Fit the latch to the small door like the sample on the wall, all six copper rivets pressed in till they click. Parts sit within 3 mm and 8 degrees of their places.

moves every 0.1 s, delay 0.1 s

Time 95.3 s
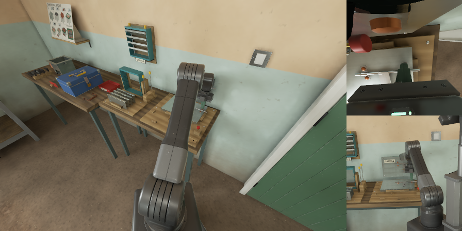C543 R558666451500600500585500447000e521565377

R500511499
R500516499
R500518499
R500519499
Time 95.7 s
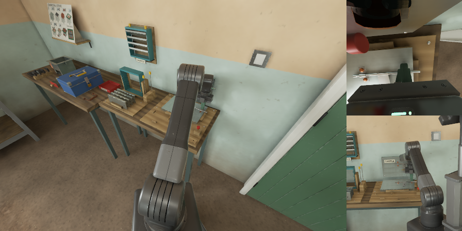C542 R559668452500600501585500447000e521567379

hold
hold
R499513499
R499506499
R499491498
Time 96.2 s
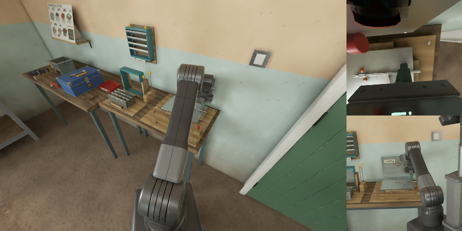C543 R559668452500600500585500447000e521567379

R499476496501502499536
R495465488503508495500
R491467478504514490500
R487479470505520486500
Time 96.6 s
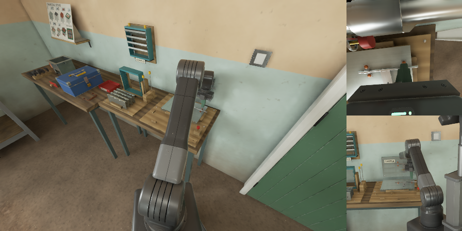C543 R557660449503600501582498443006e519559374

R485491464506525484500
R484497461506527483500
R484497460506527483500
R484498460507527483500
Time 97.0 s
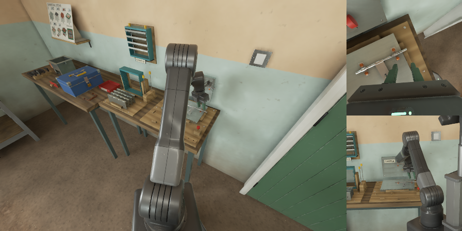C543 R551654433530595504552487416036e506541362

R484498459507527483500
R484498459507528483500
R484498459507528483500
R484499459507527483500
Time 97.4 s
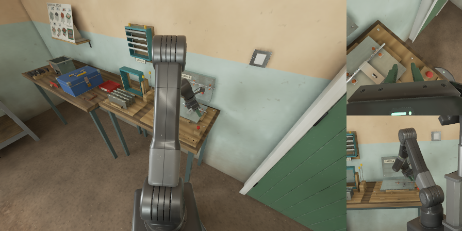C543 R544654416553585496512489401036e497536358

R485500460506526484500
R487501467505522487500
R490502476504516490500
R495502487502509494500
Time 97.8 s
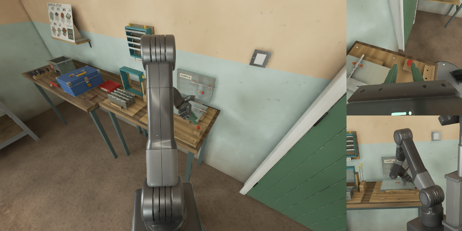C543 R539654402566574484479497402036e492537359

hold
R500500498
hold
R500500499
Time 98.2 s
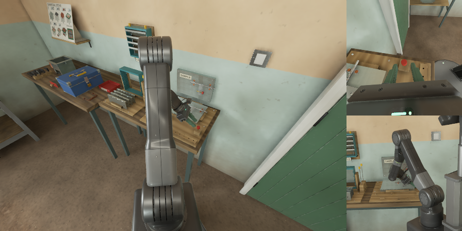C543 R537655399568570480471500404036e490538360

hold
hold
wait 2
R501503499
R504507499
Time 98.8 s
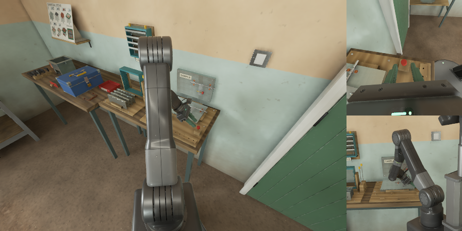C543 R538655399568571480471500404036e490538360

R510513497
R514516495
R512513495
R508507497
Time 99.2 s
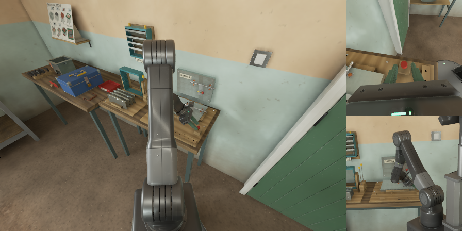C543 R542661398568570479471500404036e493542364

R503503498
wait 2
R500500499500500500464
hold
R500499499
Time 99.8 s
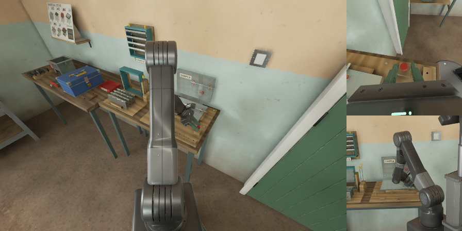C543 R543662397568571480471500404036e494542364

hold
hold
hold
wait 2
R500494499
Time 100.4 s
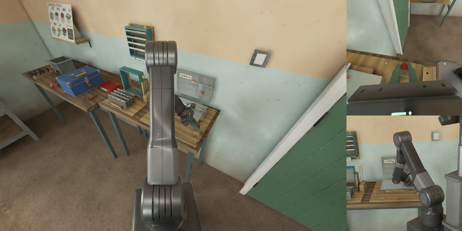C543 R543662397568571480471500404019e494542364

R500487499
R500478499
R499472500500500501500
R500479503502501504500
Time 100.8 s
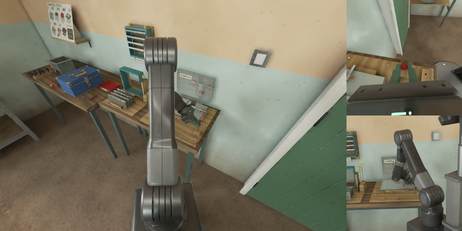C543 R543654397567571480471500404019e494537359

R501491507504501508500
R502499514507502516500
R502502519510504523500
R502503523512504528500
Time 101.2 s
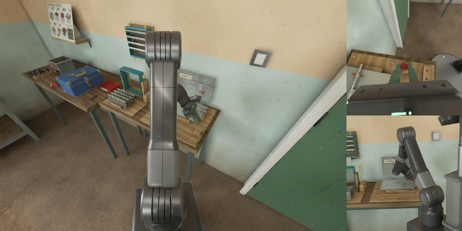C543 R544652402554583484469502405019e497534355

R502503525513504529500
R502501526514504529500
R501500526513504529500
R501499526513504529500
